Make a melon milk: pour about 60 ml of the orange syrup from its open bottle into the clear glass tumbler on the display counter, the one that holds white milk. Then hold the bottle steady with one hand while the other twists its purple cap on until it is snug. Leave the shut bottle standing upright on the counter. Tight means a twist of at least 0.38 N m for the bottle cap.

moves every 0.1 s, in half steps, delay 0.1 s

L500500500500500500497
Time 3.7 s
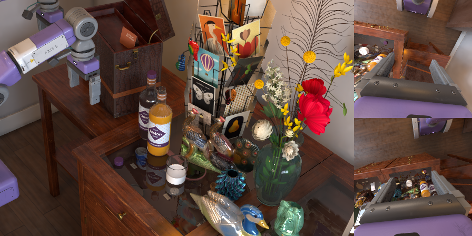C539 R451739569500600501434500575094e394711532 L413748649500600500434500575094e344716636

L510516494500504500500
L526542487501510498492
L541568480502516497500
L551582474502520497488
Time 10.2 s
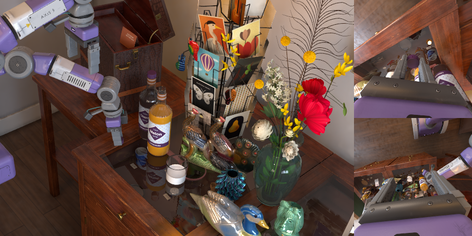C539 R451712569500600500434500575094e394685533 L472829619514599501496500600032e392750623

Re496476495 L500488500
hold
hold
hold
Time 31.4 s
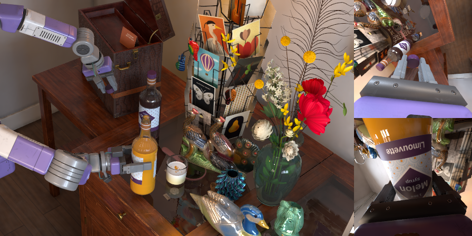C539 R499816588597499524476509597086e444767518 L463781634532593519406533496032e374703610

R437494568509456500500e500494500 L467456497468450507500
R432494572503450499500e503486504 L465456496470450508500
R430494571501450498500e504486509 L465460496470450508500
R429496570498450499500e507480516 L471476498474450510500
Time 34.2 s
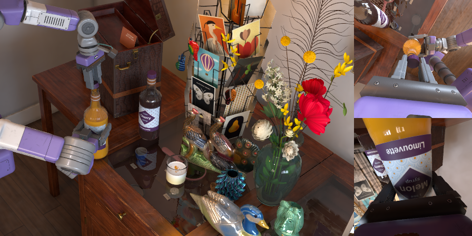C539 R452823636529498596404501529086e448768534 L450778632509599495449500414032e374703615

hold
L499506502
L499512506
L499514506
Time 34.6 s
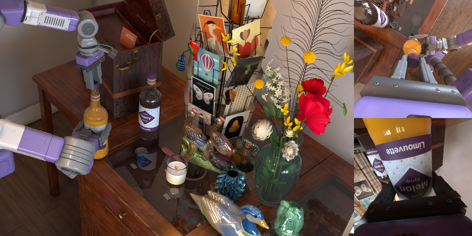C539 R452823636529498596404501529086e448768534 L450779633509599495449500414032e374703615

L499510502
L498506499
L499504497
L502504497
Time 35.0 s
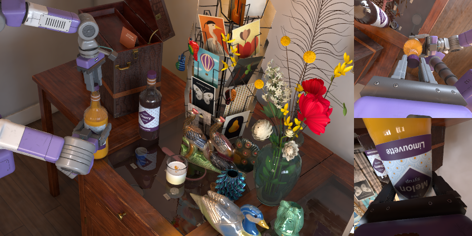C539 R452823636529498596404501529086e448768534 L450781633509599495449500414032e375704615

L505502496
L506500494
L506500494
L503502495500500500500
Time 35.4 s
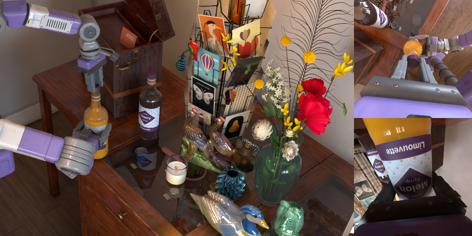C539 R452824636530498595405500530086e448768533 L451782633509599495449500414032e376705615

L502504497503500504500
L499504497508500511500
L498504499511500518500
L498506499513500521500
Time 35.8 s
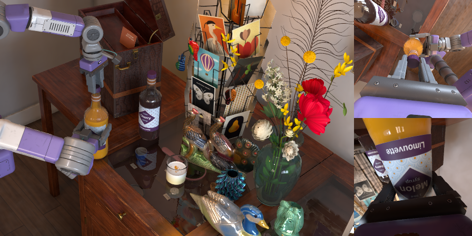C539 R452824636530498595405499530086e448768533 L451782633503600499449500414032e378708614

L496506500512500523500
L496504500509500517500
L497502501504500509500
hold
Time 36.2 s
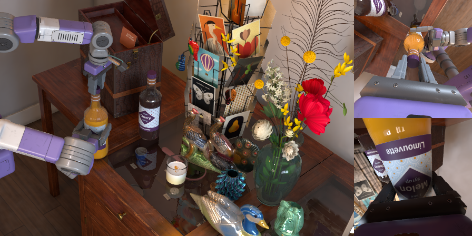C539 R452823636529498596404501529086e448768533 L451784633489599507449500414032e384718613

hold
hold
hold
hold
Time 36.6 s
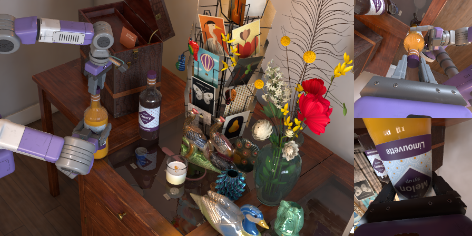C539 R452823636529498596404501529086e448768534 L451784633488599507449499414032e385720613

L497498498
hold
hold
hold
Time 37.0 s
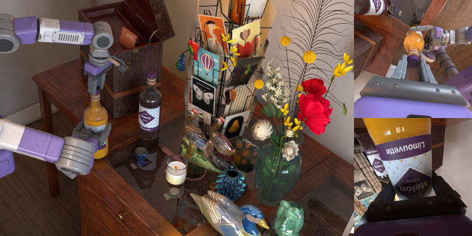C539 R452823636529498596404501529086e448768534 L451784633488599507449500414032e385719613

hold
L498502499500500500490
L498506499500504500500
L498506499500526500500
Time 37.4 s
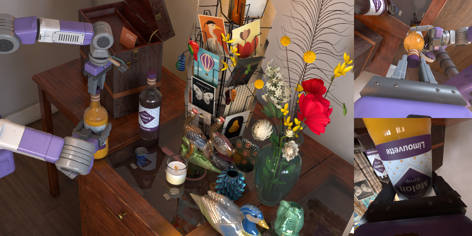C539 R452823636529498596404501529086e448768534 L451784633488599507449499414032e385719613

L498504499503552499500
R497492501503500499500 L498504499503580499500
L498504499500600500500
L499504502500608500500
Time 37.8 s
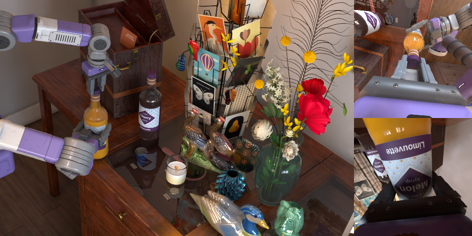C539 R452824636530497595405500530086e448768534 L451784632492599511417500444032e383716612

L499504502501610498500
L498504499501610498500
R497492501 L498504499501610498500
L498504499501610498500
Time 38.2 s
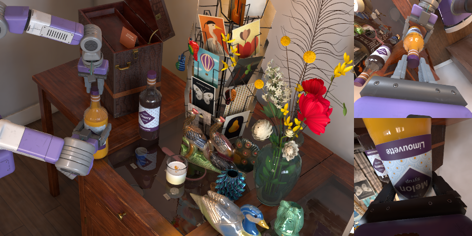C539 R452824636530497595405500530086e448769534 L451784632503599513402500521032e378708614

L497504501500608500500
L497504501500608500500
L498504499501610498500
L498504499501610498500
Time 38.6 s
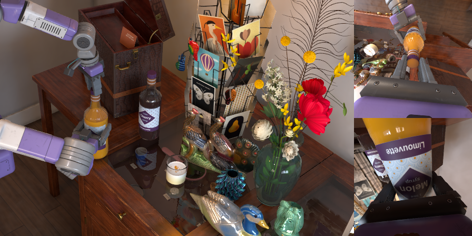C539 R452824636530497595405500530086e448769533 L450785633512599507446500584032e373703622

L498504499500610500500
L499504502500610500500
L498504499500610500500
L498504499501610498500
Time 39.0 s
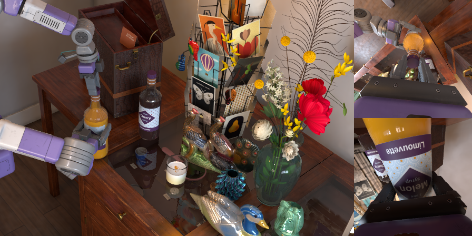C539 R452824636530497595405500530086e448769533 L450785633513599496523501597032e371703633

L498504499501610498500
L500504500500610500500
L500504500500610500500
L500504500501610498500
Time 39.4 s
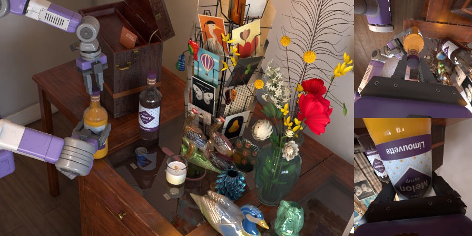C539 R452824636530497595404500530086e448769533 L450785633507599488586501551032e372709641

L498504499501608498500
L498504499500608500500
L500504500500608500500
L500504500500604500500
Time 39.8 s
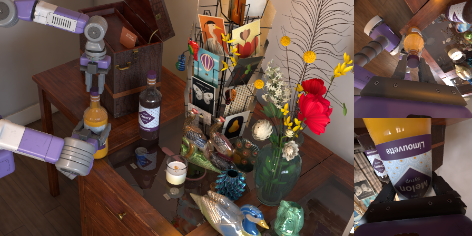C539 R452824636530497595405500530086e448769534 L450785633496599486597500475032e377718643

L497504501501596498500
R497492501501494498500 L497504501501580498500
R497492501 L497504498502564501500
L497504498502540501500
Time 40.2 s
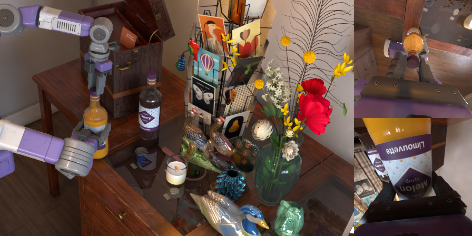C539 R452824636531497595405501531086e448769533 L451785633490599490566499425033e381724640

hold
hold
hold
hold
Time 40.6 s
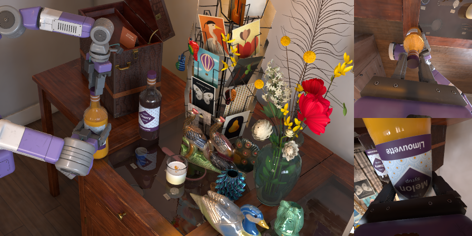C539 R452824636531497595405501531086e448769534 L451785633489599492558500419032e382724639

hold
hold
hold
hold
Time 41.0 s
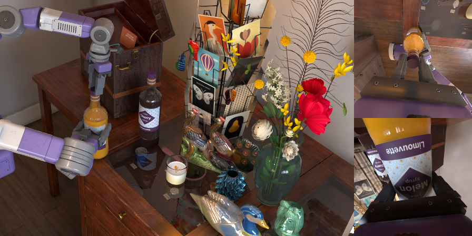C539 R452824636531497595405501531086e448769534 L451785633489599492558500419032e382724639

R498498499502498501510 L498500499500502500533
L498498499500500500500
hold
hold
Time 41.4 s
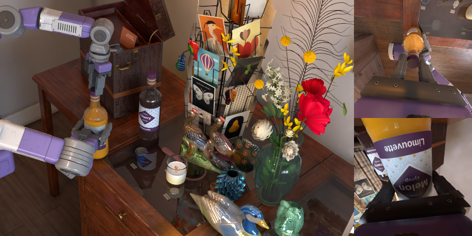C539 R452822636531495595405501531094e448769534 L451785633489599492559500419033e382724639

R498506499
R497504496 L500496500
R492502477 L500472500
R486502455 L497444501
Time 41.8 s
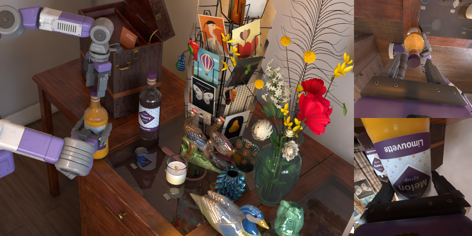C539 R451823636530496595405500530094e448769533 L450784633489599492558500419065e382724639

R482500437 L479430504
R478498428 L459432507
R474494419 L443442516
R474488416 L437454518
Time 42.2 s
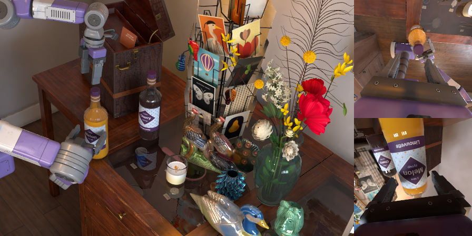C539 R447823622530496595405500530094e447766525 L445770634489599492558500419065e378717640

R477486423 L442462518
R480488438 L452468512
R488494464 L472482505
hold
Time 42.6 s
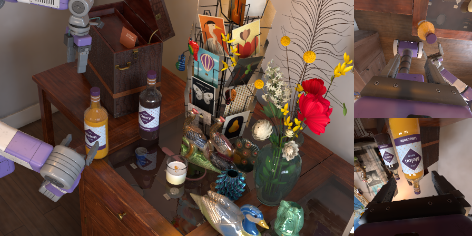C539 R442820607530497595405500530094e443760514 L433762637489599492558500419065e366705647

hold
hold
L499500502
hold
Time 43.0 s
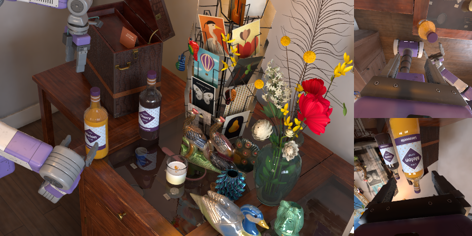C539 R443820606530496595405500530094e443760513 L433762637489599492558500419065e365704647

R502502501
R502504501
hold
R500500500
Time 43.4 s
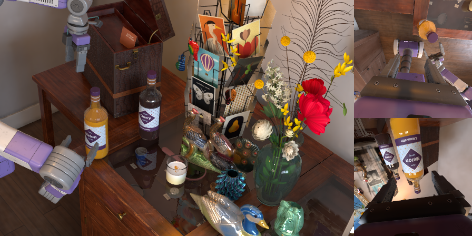C539 R443821606530496595405500530094e443760513 L433762638489599492558500419065e365704647

hold
hold
hold
hold
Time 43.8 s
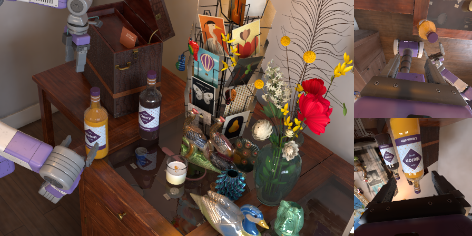C539 R443821606530496595405500530094e443760513 L433762638489599492558500419065e365704647

hold
hold
hold
hold
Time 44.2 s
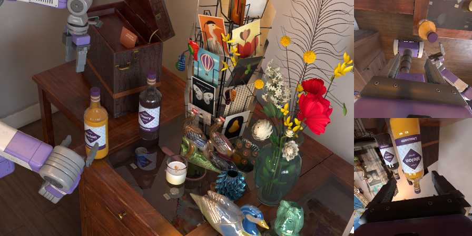C539 R443821606530496595405500530094e443760513 L433762638489599492558500419065e365704647

hold
hold
hold
hold
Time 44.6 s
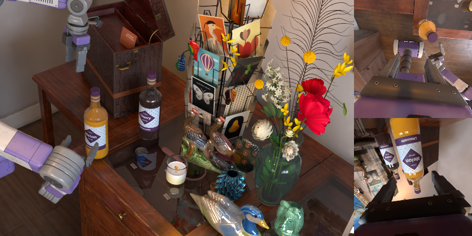C539 R443821606530496595405500530094e443760513 L433762638489599492558500419065e365704647

hold
hold
hold
hold
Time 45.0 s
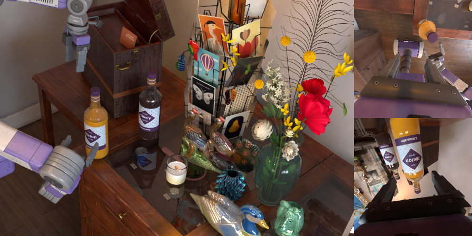C539 R443821606530496595405500530094e443760513 L433762638489599492558500419065e365704647

done
